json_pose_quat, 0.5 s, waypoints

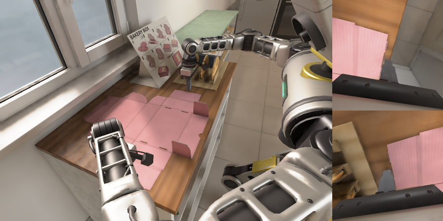R 467 -278 23, 0 0 -100, -1 100 0, 0. L 457 290 23, 0 0 -100, -1 100 0, 0. Base. Camera 199 489 525, 37 -69 -63, -90 -43 -5
{"right": {"position": [0.467, -0.278, 0.023], "rotation": [0.001, 0.006, -1.000, -0.002], "gripper": 0.000}, "left": {"position": [0.457, 0.290, 0.023], "rotation": [0.001, -0.006, 1.000, 0.001], "gripper": 0.000}, "base": [0.000, 0.000, 0.000]}

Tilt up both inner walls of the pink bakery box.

{"right": {"position": [0.467, -0.266, 0.019], "rotation": [0.000, 0.007, -1.000, -0.001]}, "left": {"position": [0.458, 0.280, 0.019]}}
